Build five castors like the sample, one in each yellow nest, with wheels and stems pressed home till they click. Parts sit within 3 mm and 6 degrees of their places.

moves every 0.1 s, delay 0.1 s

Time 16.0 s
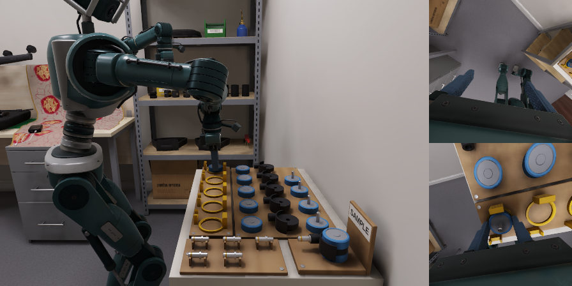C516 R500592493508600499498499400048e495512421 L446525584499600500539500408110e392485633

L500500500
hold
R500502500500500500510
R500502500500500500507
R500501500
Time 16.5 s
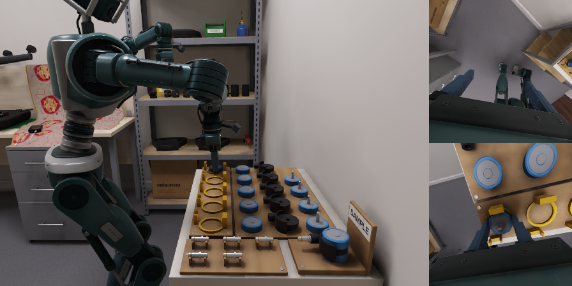C516 R500592493508600499498499400053e495512421 L445525584499600500539500408110e392485633

hold
R500498500500500500508
R501494500
R504489500
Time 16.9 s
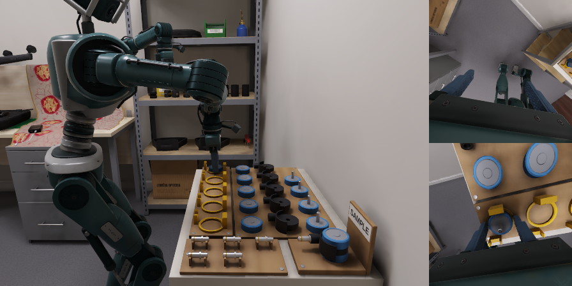C516 R500592493508600499498499400061e495512421 L445525584499600500539500408110e392485633

R515485500
R527484500500500501500
R539490500500500502500
R547496500500500502500
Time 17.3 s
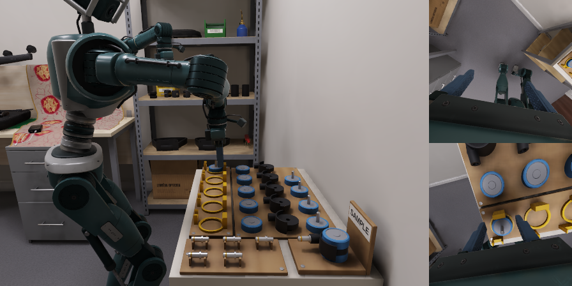C516 R506586492507600499498499400063e494510421 L445525584499600500539500408110e392485633

R549500501500500502500
R548500501501500502500
R547500500e506500517
R544499500500500501500
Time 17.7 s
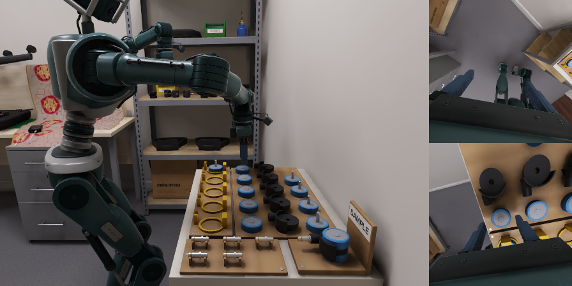C516 R526585492503600499498499400063e496510425 L445525584499600500539500408110e392485633

R538499500
R530500499500501501500
R520500499
R512500500
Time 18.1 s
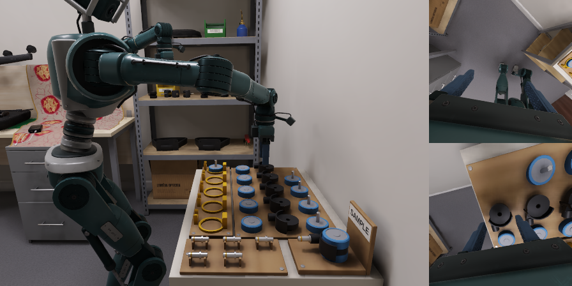C516 R542585491501600500497500400063e499510432 L446525584499600500539500408110e392485633

R505500500
hold
hold
hold
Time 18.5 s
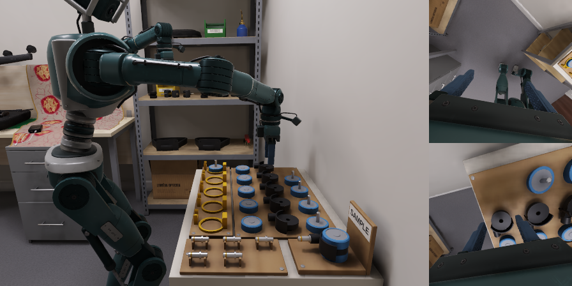C516 R545585491501600500497500400063e499511434 L445525584499600500539500408110e392485633

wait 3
R500504500
R500508500
R499513500500499500500
R499515500
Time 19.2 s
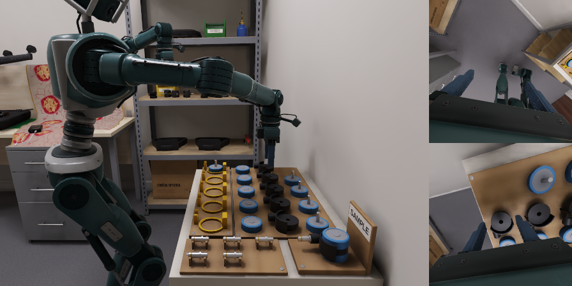C516 R545587491501600500497500400063e499512434 L445525584499600500539500408110e392485633

R500512500
R500508500500500500478
hold
R500502500
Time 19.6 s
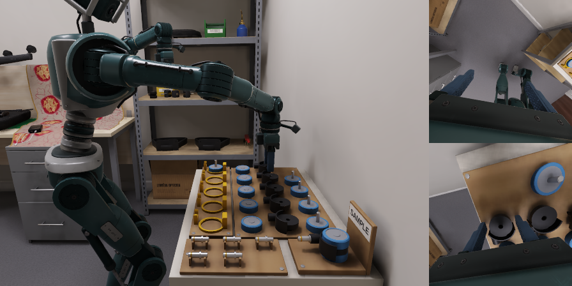C516 R545592491501600500498500400057e499514435 L446525584499600500539500408110e392485633

hold
hold
R500495500
R499487500500500500490
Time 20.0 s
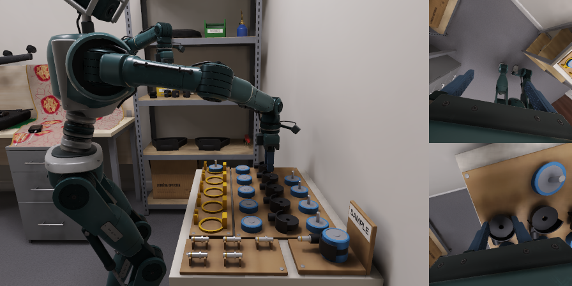C516 R545592491501600500498500400048e499514435 L445525584499600500539500408110e392485633

R495473501
R488466501
R472473500
R457486500
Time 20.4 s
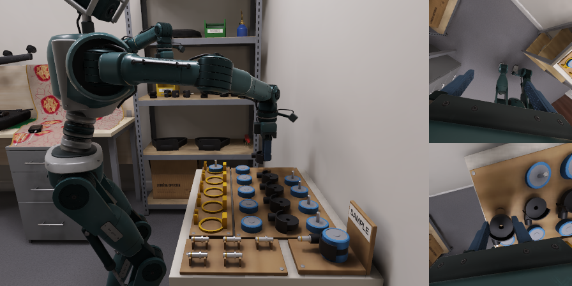C516 R541581492501600500498500400048e499510432 L445525584499600500539500408110e392485633

R449495500e494493480
R449499500500500501500e494494482
R449501500e495496486
R451501500
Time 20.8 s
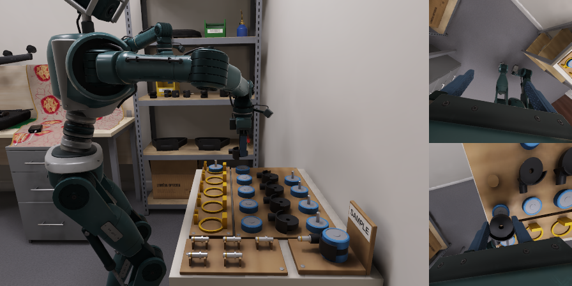C516 R520579492502600500498500400048e496506423 L445525584499600500539500408110e392485633

R458500500
R467500499
R477500500
R486501500
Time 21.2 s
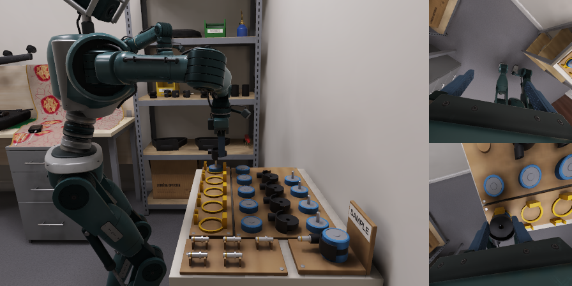C516 R503579492502600500498500400048e494506419 L445525584499600500539500408110e392485633

R494501500
R498500500
hold
hold
hold
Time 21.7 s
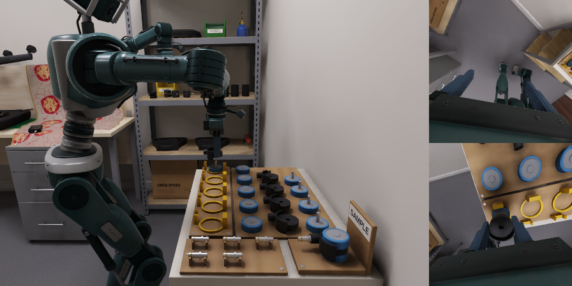C516 R501579492501600500498500400048e494506419 L446525584499600500539500408110e392485633

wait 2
R500506500500499500500
R500513500
R500519500500499500500
R500520500
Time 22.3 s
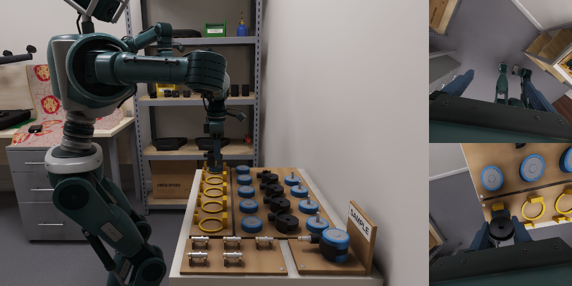C516 R501582492501600500499500400048e494507419 L446525584499600500539500408110e392485633

R500517500
R499513500
R500507500
hold
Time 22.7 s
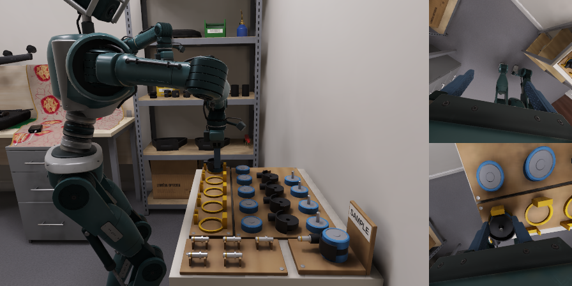C516 R501589493501600500499500400048e494511421 L446525584499600500539500408110e392485633

hold
hold
R500500500500500500510
R500500500500500500506
hold
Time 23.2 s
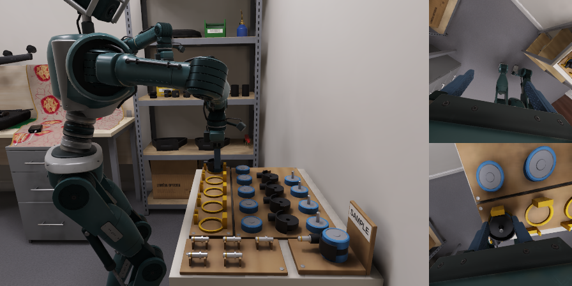C516 R501589493501600500499500400053e494511421 L445525584499600500539500408110e392485633

hold
R500498500500500500510
R501493500
R509489500
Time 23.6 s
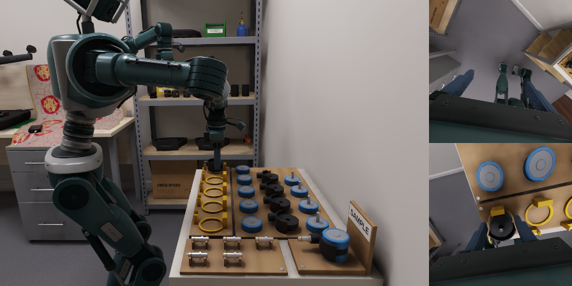C516 R501589493501600500499500400062e494511421 L446525584499600500539500408110e392485633

R522489500
R532495500500501500500
R538504500
R537509500
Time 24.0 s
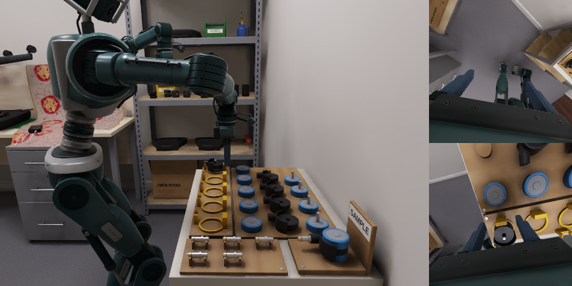C516 R511586492501600500498500400064e494509421 L445525584499600500539500408110e392485633

R531508500
R522505499e503499508
R514504500500501500500
R508502500
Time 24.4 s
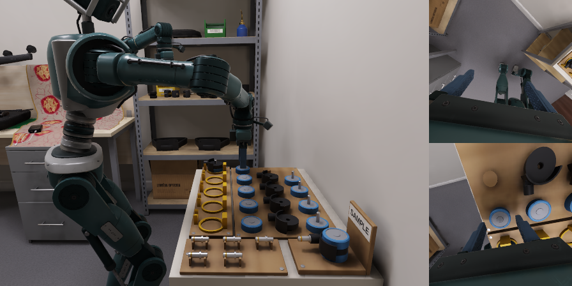C516 R523589492500600499498499400064e496510424 L446525584499600500539500408110e392485633

hold
hold
hold
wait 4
R500506500
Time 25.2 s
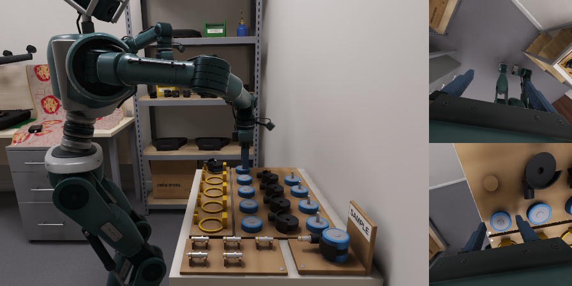C516 R524589492500600500498500400064e496510425 L445525584499600500539500408110e392485633

R500511500
R500512500
R500509501500499500473
R500505501
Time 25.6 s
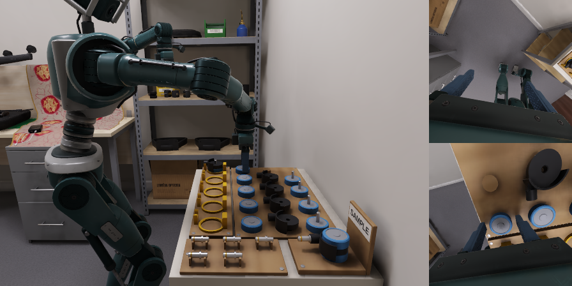C516 R524592492500600500498500400064e496512426 L446525584499600500539500408110e392485633

R500502500500500500500
hold
hold
hold
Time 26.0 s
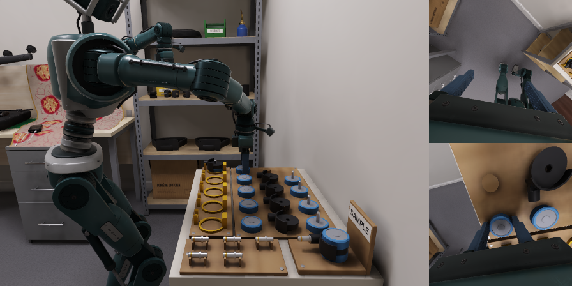C516 R524594492500600500498500400049e497512426 L445525584499600500539500408110e392485633

hold
R500494500
R499486500
R494473501
R486466500
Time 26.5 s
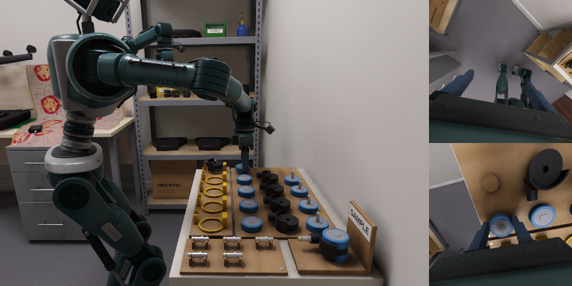C516 R524591492500600500498500400049e496511426 L446525584499600500539500408110e392485633

R471474500
R458487500
R458496500
R465499500
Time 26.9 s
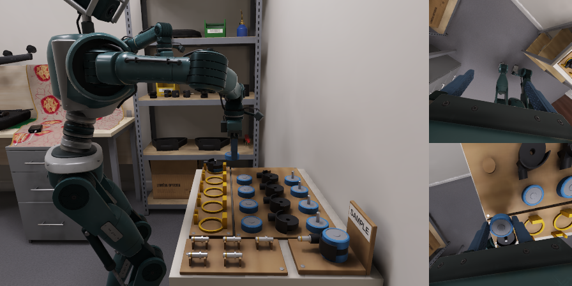C516 R510580492501600500498500400049e494507420 L445525584499600500539500408110e392485633

R476501499
R485501500
R493500500
hold
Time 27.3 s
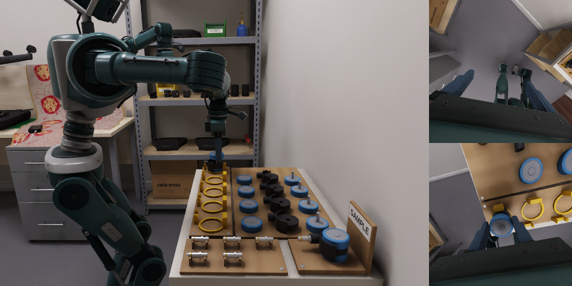C516 R502580492501600500498500400049e494507419 L445525584499600500539500408110e392485633

hold
hold
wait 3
R500506500e501500503
R500511500e501501502
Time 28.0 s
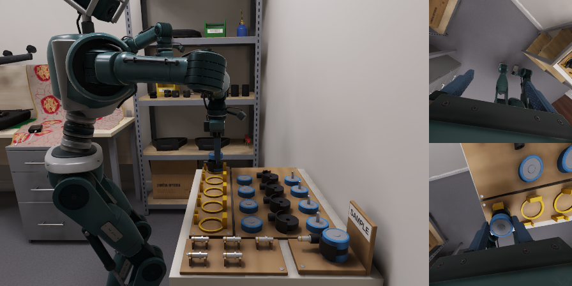C516 R501581492501600500498500400049e494507419 L445525584499600500539500408110e392485633

R500512500
R500510500
R500506500
hold
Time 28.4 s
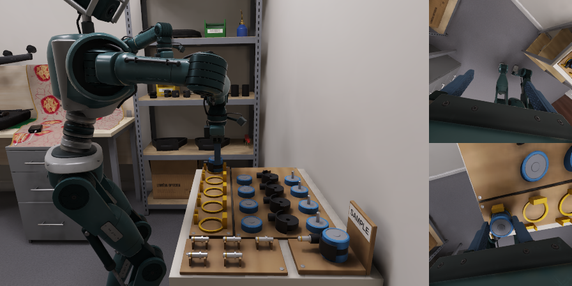C516 R501585493501600500498500400049e494509420 L445525583499600500539500408110e392485633

R500502500
hold
R500503500
R500507500
R500511500
R500514499
R500516499
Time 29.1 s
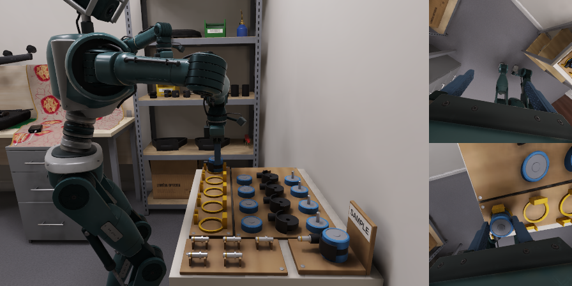C516 R501585493501600500498500400049e494509420 L445525583499600500539500408110e392485633

hold
R500514499
R500508499
R500502499
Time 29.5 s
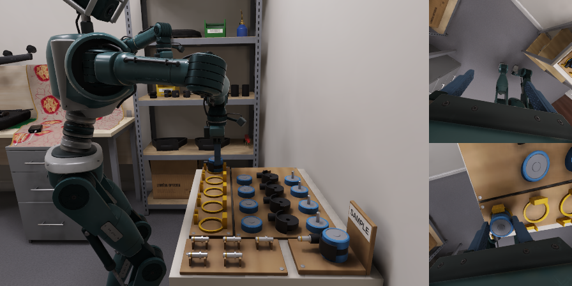C516 R501585493501600500498500400049e494509420 L445525583499600500539500408110e392485633

R500498500
R500496500
R500495500
hold
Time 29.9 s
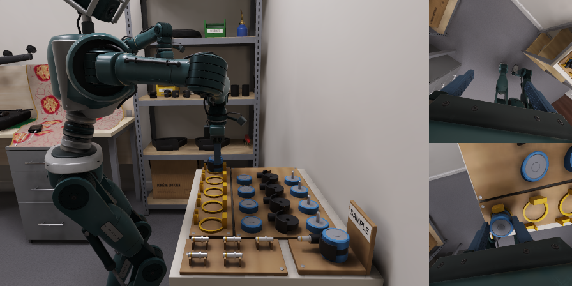C516 R501584493501600500498500400049e494509420 L446525584499600500539500408110e392485633

hold
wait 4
R500503500
R500506500500500500510
R500505500500500500506
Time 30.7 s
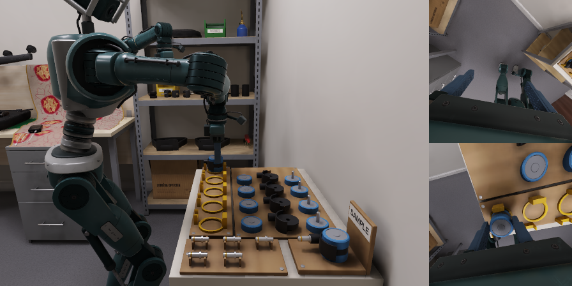C516 R501585493501600500498500400049e494509420 L445525584499600500539500408110e392485633

hold
hold
R500499500500500500509
R501494499
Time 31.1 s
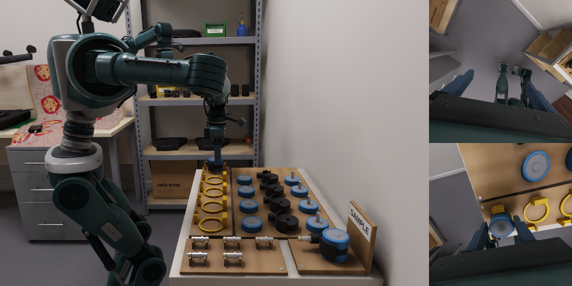C516 R501586493501600500498500400055e494509420 L445525584499600500539500408110e392485633

R505488498
R518489493
R533493487
R544498482
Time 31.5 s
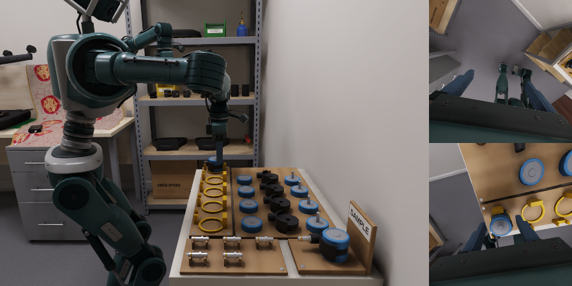C516 R504582491501600500498500400064e494508419 L445525584499600500539500408110e392485633

R547501480 L500500500
R548502480
R549501480e501499502
R549501480500501499500e503499506
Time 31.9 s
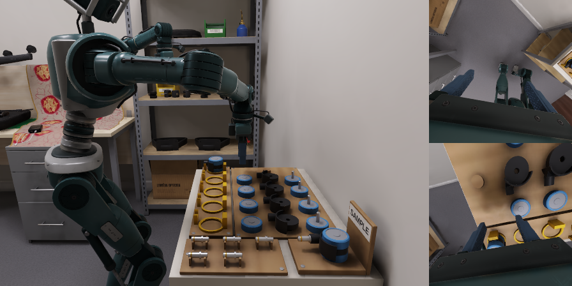C516 R524582482500600500498500400064e492508416 L445525584499600500539500408110e392485633

R550501480e505500510
R548502481
R546501482
R539501484
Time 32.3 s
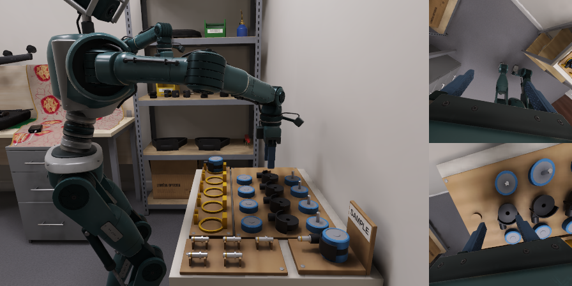C516 R545582473500600500497500400064e494508420 L445525584499600500539500408110e392485633

R532501487
R521501490
R512501494
R506500498500500499500
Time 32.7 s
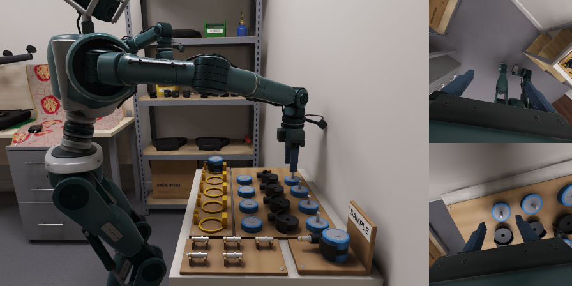C516 R558582467500600500497500400064e497510426 L445525584499600500539500408110e392485633

hold
hold
hold
hold
hold
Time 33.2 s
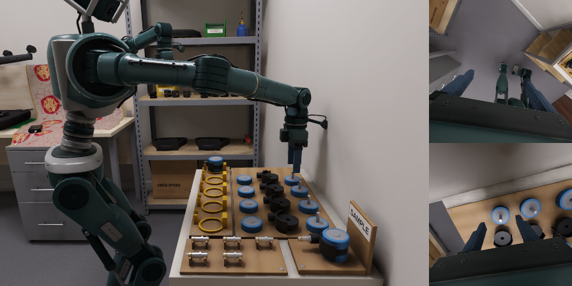C516 R560582466500600500497500400064e497510427 L445525584499600500539500408110e392485633

hold
R500506500
R500512500
R500519500
R500522500
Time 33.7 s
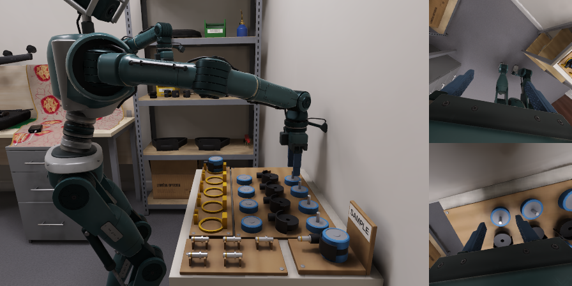C516 R560586466500600500497500400064e497511428 L445525584499600500539500408110e392485633

R500518500
R500511500500500500479
R500506500
R500503500
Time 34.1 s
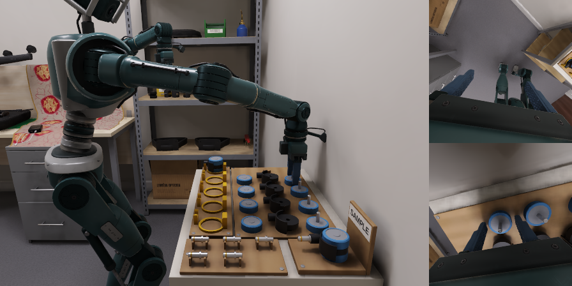C516 R560593466500600500497500400056e497515430 L445525584499600500539500408110e392485633

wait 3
R500500500500500500493
R500500500500500500504
hold
hold
R500494500
R498486500
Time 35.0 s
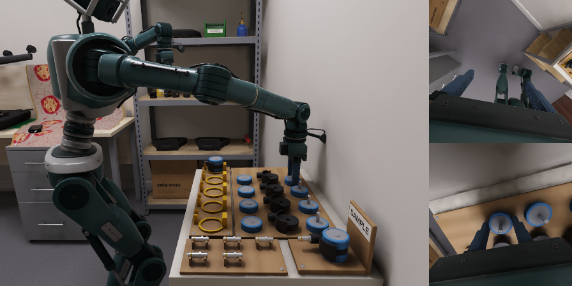C516 R560593466500600500497500400048e497515430 L445525584499600500539500408110e392485633

R488477501
R475474501
R462482502
R451493502
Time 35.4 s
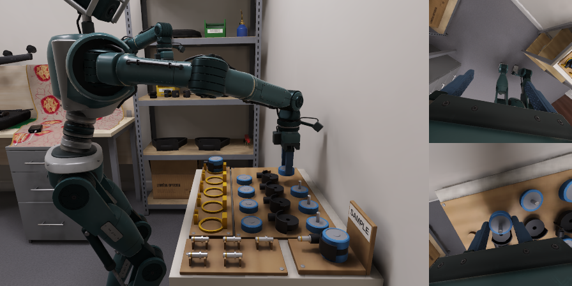C516 R550583467501600500497500400048e494509419 L445525584499600500539500408110e392485633

R446499502
R445501503e485494473
R446501503500499501500e487496479
R447500503e487499481
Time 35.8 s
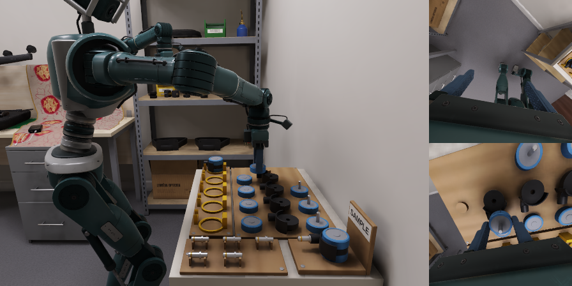C516 R530583468502600500497500400048e488507410 L445525584499600500539500408110e392485633

R447501502e488498483
R449501502
R457500502
R465500502
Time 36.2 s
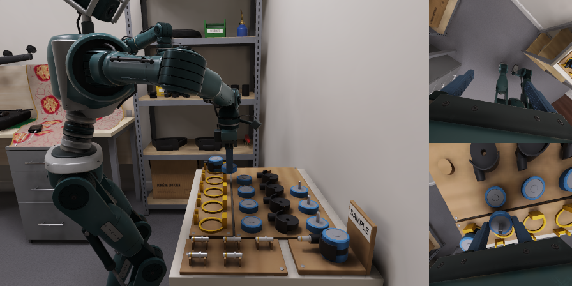C516 R508583470502600500498500400048e483506402 L445525584499600500539500408110e392485633

R476500501500500501500
R486500501
R494500500
hold
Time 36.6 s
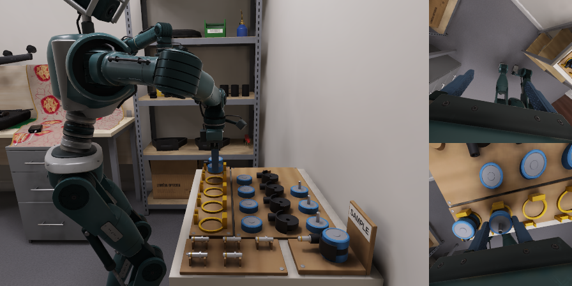C516 R499583471501600500498500400048e481507400 L445525584499600500539500408110e392485633

hold
R500500500
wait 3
R500507500
R500513500
R500517499
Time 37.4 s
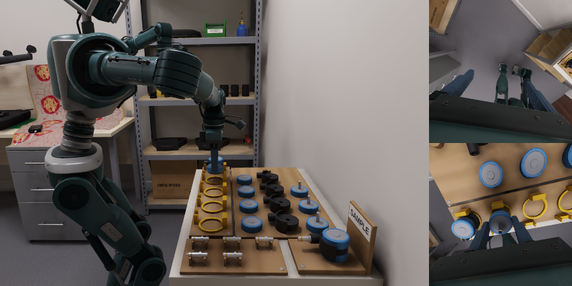C516 R499584471501600500498500400048e481507400 L445525584499600500539500408110e392485633

R500517499
R500515500
R501511500
hold
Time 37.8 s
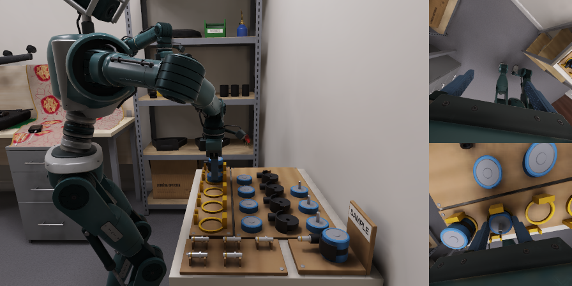C516 R499591470501600500498500400048e482510401 L445525584499600500539500408110e392485633

R500501500
hold
hold
R500501500500500500510
R500501500500500501507
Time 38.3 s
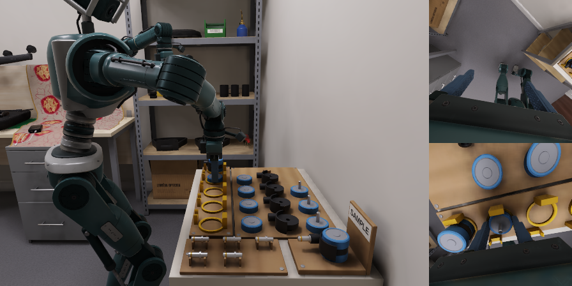C516 R499592470501600500498500400048e482510402 L445525584499600500539500408110e392485633

hold
R500500500500500500500
R501496500500500499508
R502490500
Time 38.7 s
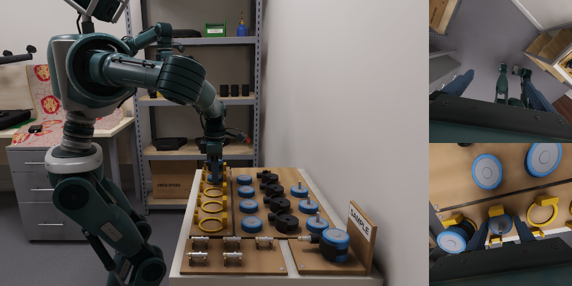C516 R499593470500600500498500400056e482510402 L445525584499600500539500408110e392485633

R513485500500500500500
R531484500
R545488501
R553495501e512496515
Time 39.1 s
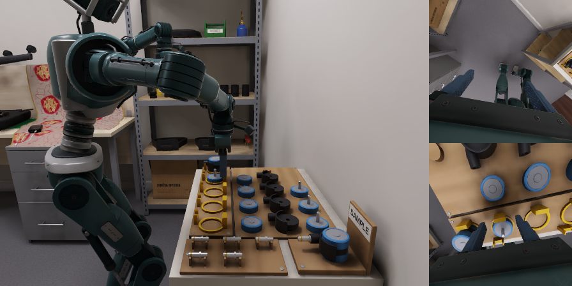C516 R511586470500600500498500400063e483508403 L445525584499600500539500408110e392485633

R556499500e514497519
R556500500e514499521
R552499500500499499500
R544500500
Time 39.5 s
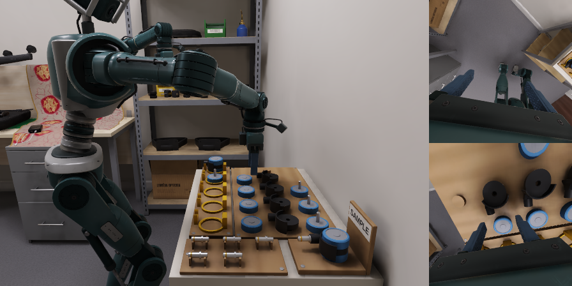C516 R532585470500600500498500400063e488508410 L445525584499600500539500408110e392485633

R533500500
R521500500
R511501500
R504500500
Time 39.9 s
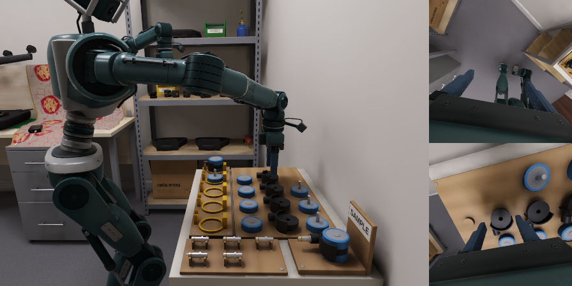C516 R544585469500600500499500400063e493509417 L445525584499600500539500408110e392485633

hold
hold
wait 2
R500504500
R500508500
